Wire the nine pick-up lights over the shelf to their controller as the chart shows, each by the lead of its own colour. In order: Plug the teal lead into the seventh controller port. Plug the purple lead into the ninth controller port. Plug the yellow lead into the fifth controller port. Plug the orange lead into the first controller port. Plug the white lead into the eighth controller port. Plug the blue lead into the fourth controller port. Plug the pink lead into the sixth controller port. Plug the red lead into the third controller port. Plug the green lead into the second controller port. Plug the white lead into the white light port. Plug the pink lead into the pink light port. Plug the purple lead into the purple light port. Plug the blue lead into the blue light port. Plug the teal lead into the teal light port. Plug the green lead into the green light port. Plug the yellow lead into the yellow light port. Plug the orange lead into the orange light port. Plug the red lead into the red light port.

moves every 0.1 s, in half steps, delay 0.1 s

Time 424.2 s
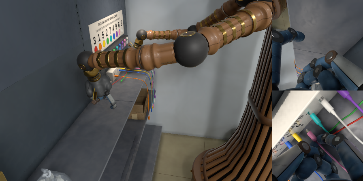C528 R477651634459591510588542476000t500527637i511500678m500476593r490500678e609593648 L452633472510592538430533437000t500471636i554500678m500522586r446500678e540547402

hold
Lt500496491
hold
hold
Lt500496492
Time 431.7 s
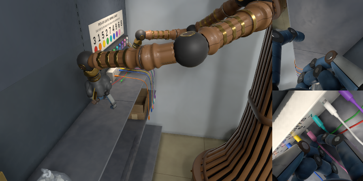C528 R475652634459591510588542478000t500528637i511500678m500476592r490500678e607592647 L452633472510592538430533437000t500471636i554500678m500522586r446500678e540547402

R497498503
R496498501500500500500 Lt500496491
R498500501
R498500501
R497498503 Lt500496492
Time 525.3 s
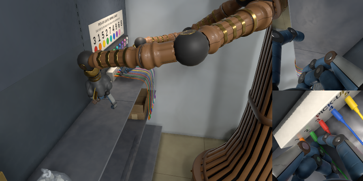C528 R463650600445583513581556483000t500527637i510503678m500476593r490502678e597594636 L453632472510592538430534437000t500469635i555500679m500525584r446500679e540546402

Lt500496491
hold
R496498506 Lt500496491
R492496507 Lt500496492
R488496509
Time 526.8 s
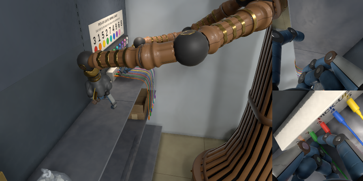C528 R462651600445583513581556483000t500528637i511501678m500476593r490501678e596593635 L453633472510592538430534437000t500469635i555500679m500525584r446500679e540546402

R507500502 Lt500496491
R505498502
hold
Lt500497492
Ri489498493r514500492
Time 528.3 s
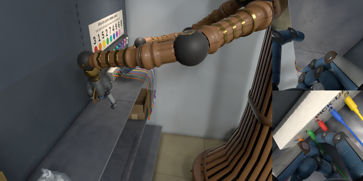C528 R463651600445582513581557483000t500528637i513496677m500476593r487496678e597594636 L453633472510592538430534437000t500469635i555500679m500525584r446500679e540546402

Ri507501500r493501500 Lt500496491
Rt500506488i505502500
Ri505503501r496502500
Ri505504501r497503500 Lt500497492
Ri505504502r497503501
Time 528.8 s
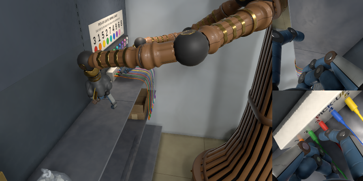C528 R463651600445582513581557483000t500527637i521498677m500476593r479498678e597594636 L453633472510592538430534437000t500469635i555500679m500525584r446500679e540546402

Rt500507487i504504502r498502502 Lt500496491
Rt500507486i503502503
Rt500507485i501500502r500500502 Lt500496491
Ri499498502r501499502 Lt500497492
Ri498496500r501497500
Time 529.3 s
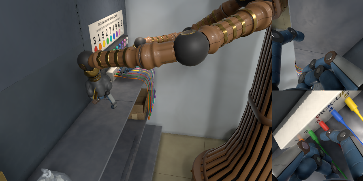C528 R463651600445582513581557483000t500528637i522499679m500475592r479499680e597594636 L453632472510592538430534437000t500470635i555500679m500525584r446500679e540546402

Ri497495499r502497499 Lt500496491
Ri498496497r501498497
Rt500507486i500500498r500501499
Ri501503500r499502500 Lt500496492
Ri501505501r499503501
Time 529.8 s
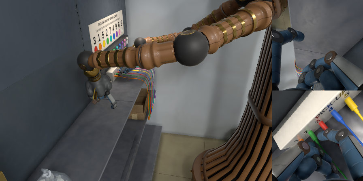C528 R463651600445582513581557483000t500527637i519495677m500476593r481497678e597594636 L453633472510592538430534437000t500469635i555500679m500525584r446500679e540546402

Ri501504502 Lt500496491
Rt500507485i500502501
Rr500501500
Ri500501500 Lt500497492
hold
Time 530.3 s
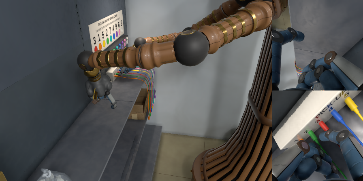C528 R463651600445582513581557483000t500528637i520499679m500475592r480499678e597594636 L453633472510592538430534437000t500469635i555500679m500525584r446500679e540546402

Rr500501501 Lt500496491
Rt500507486i500501501 Lt500496487m500500513
R513480500r499502501
R525458497i500501501 Lm500500513
R538440494r499500500 Lm500500513
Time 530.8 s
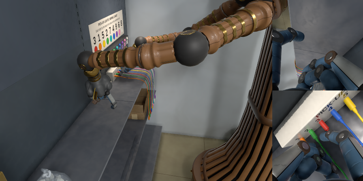C528 R464648600445582513581557483000t500527637i520500680m500475592r480501679e597594636 L453633472510592538430534437000t500470634i555500679m500526586r446500679e540546402

R553430489t500507485i500500499r500499499
R569430485
R581438483499502498500 Lm500499513
R592460483500506500500 Lm500499513
R601480486498508501500
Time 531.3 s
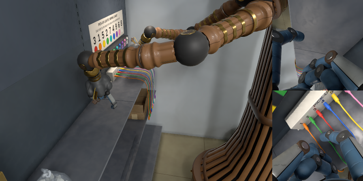C528 R482631596444582514580557482000t500527636i520501679m500475592r480500678e605594643 L453632472510592538430534437000t500470634i555500679m500527586r446500679e540546402

R606496487496510501500t500507486
R606504487498512501500
R606512487497512499500e558544489
R604518487497512497500e560544484
R600528489497514492500t500507485e558540483
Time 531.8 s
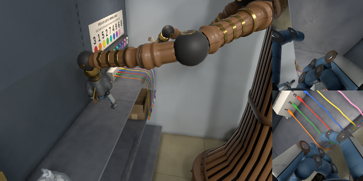C528 R511631592444581517576558472000t500528637i520501679m500475592r480500678e623606644 L453633472510592538430534437000t500470634i555500679m500527586r446500679e540546402

R598538490498514490500
R593550493498514488500
R587558498497516486500
R578568499496516484500e548528480
R571576502496514482500t500507486e546524481
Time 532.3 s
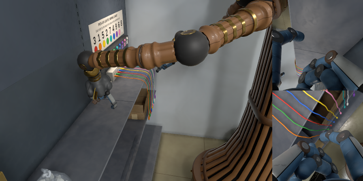C528 R536644589454586521576551460000t500527636i520501679m500476592r480500678e641616641 L453632472510592538430534437000t500470634i555500679m500527586r446500679e540546402

R563584504496514482500e541518485
R556588507496514482500e536514489
R548592510496512482500e530512489
R542594515496512484500t500507485e526510490 Lm500499513
R536596517494510485500e524508491
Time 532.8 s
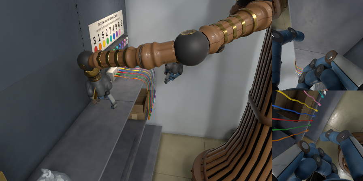C528 R552669591470593523577538449000t500528637i520501679m500475592r480500678e654620637 L453633472510592538430534437000t500470634i555500679m500527586r446500679e540546402

R532596518494508485500e520508491
R530596519496508489500e518506491 L517500511499494504500
R528596519495508491500e516506492 L537502525501486508500
R527596522495508491500t500507486e514506493 L556502537502478512500e538496446
R526596525495508493500e512506491 L568504547504474516500e544492441
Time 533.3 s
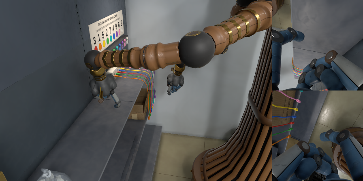C528 R560697596483596521576526441000t500527636i520501679m500476592r480500678e661622636 L458633475503592539433531432000t500471634i555500679m500527586r446500679e543546397

R524596525494506496500e512504491 L575506553504470518500
R522596526493504498500e512504491 L578506557504470518500
R522592526493504498500t500507485e512504491 L578506557504470518500e529498468
R523588528496504499500e510506492 L576508555504472518500
R523586528497502503500e511504494 L573508554504472518500
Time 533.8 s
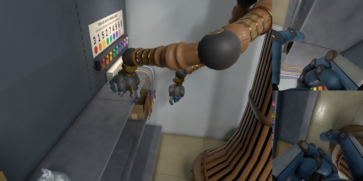C528 R566724603488598517573520435000t500528637i520501679m500475592r480500678e664623633 L477636489476589539451523416000t500471634i555500679m500527586r445500679e554542383

R523582528495502504500e511504494 L572508552504472516500e524564496
R526582529496502506500e510504492 L571508553504472516500
R528588530495502508500t500507486e511506490 L574510556504470518500
R529590534495502510500e510506486 L576510557505470519500
R532592535496502512500e509508484 L576510557503468520500
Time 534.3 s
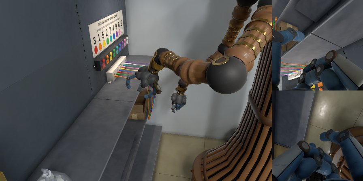C528 R574752612483598513571521433000t500527637i520501679m500475592r480500678e668625630 L499638505450580532473521406000t500471634i555500679m500527586r445500679e563568384

R532588535494502513500e508510482 L574510556502468518500
R533580533496500512500t500507485e506510481 L569508554502470516500
R529566528498500511500e501510480 L559508544501474515500
R520550520497500510500e498508482 L546508532500480513500
R514532514498500507500 L531506521499488509500
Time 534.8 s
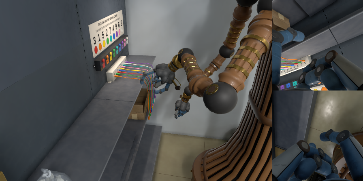C528 R581773620473596510568526431000t500527636i520501679m500475592r480500678e668628625 L515639518433571520495523403000t500471634i555500679m500527586r445500679e567593400

R508514504 L515504507
Rt500507486 L506502500498498501500
hold
hold
Lm500499513
Rt500507485 L502500499
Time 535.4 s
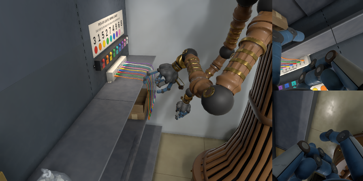C528 R582775620472595510567527431000t500528637i520501679m500475592r480500678e668628624 L517640519431570518497522402000t500471634i555500679m500528586r445500679e567596403

R500498500 L499502498
hold
R500500500
hold
Rt500507486
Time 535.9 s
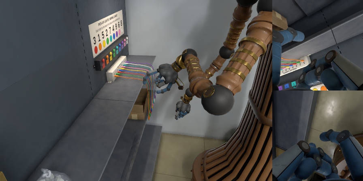C528 R581775620472595510567527431000t500527636i520501679m500476592r480500678e668628624 L517640519431570518497522402000t500471634i555500679m500528586r445500679e567596402

Li493500500r507500500
Li493500502r507500502
Li493500502r507500502
Rt500507485 Li493500502r507500502
Li493500501r507500501
Li493500501r507500501
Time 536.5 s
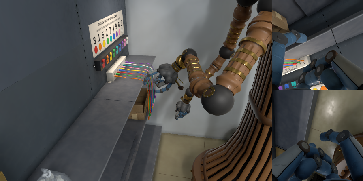C528 R581775620472595510567527431000t500528637i520501679m500475592r480500678e668628624 L517640519431570518497522402000t500471634i547500681m500528587r453500681e567595402

Li493500501m500499513r507500501
Li493500501r507500501
Rt500507486 Li493500501r507500501
Li492500500r508500500
Li490500499r510500499
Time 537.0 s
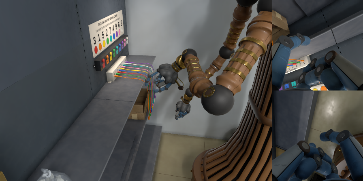C528 R581775620472595510567527431000t500527637i520501679m500476592r480500678e668628624 L517640519431570518497522402000t500471634i536500683m500527587r464500683e567595402

Li489500498r511500498
Rt500507485 Li489500497r511500497
Li490500497r510500497
B502494501
B505481501
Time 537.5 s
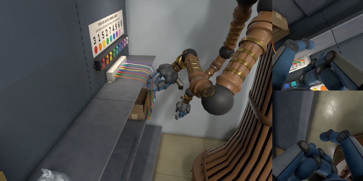C528 R581775620472595510567527431000t500528637i520501679m500475592r480500678e668628624 L517640519431570518497522402000t500471634i521500680m500527587r479500680e567595402

B508467501
R503502508498500501500t500507486 B510456502
B512451502
R501500502 B512453502
B510461502
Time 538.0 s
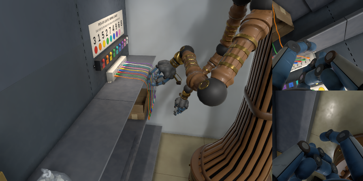C528 R581775640471595509568527431000t500528637i520501679m500475592r480500678e668628643 L517640538431570517497522402000t500471634i518500679m500527587r482500679e567596422

Rt500507485 B506474501
B503489500
hold
hold
hold
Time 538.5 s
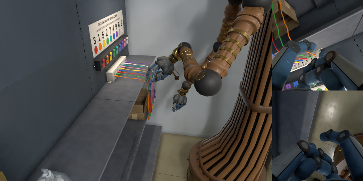C528 R580774651471595509568527432000t500527636i520501679m500475592r480500678e667628655 L517640548431570517498522402000t500471634i518500679m500527587r482500679e568595432

Rt500507486
hold
hold
hold
Rt500507485
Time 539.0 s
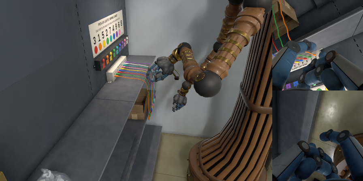C528 R580775652471595509568527432000t500528637i520501679m500475592r480500678e667628656 L517640550431570517498521402000t500471634i518500679m500527587r482500679e568596433

hold
hold
R502504499 L502504499
R502516499e497518499 L503516501e498518501
R500528500t500507486e499532503 L503528501e498534501
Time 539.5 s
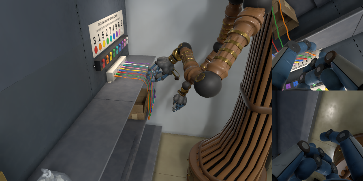C528 R581775651471595509568527432000t500527636i520501679m500476592r480500678e667630655 L517641549431570517498522402000t500471634i518500679m500527587r482500679e568597433

R500538500e498540501 L502538499e498540501
R500548500e492542494 L501546497e502540499
R502550499e489544493 L502550499e503544501
R502542499t500507485e495542498 L502544499e501542502
R502538499e499540498 L502538499e498540501
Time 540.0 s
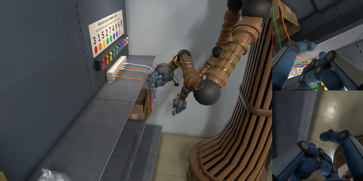C528 R580787651471595509568527432000t500528637i520501679m500475592r480500678e666639654 L517653549431570517498522402000t500471634i518500679m500527587r482500679e568606433

R502538499e497540499 L502538499e498540501
R502538499e497540499 L502538499e498540501
R500538500e497540499 L502538499e498540501
R500538500t500507486e498540501 L502538499e498540501
R502536499e499540503 L502536499e498540501
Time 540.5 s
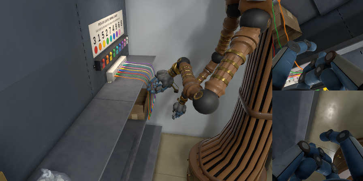C528 R580798651471595509568527432000t500527636i520501679m500476592r480500678e666650654 L517664549431570517498522402000t500471634i518500679m500527587r482500679e568618433

R502536499e501540502 L502536499e498540501
R502538499e498540501 L502538499e500542500
R500538500t500507485e497540499 L502540499e500540500
R501536502e500538500 L502536499e498538501
R502528499e505536507 L502526499e496536501
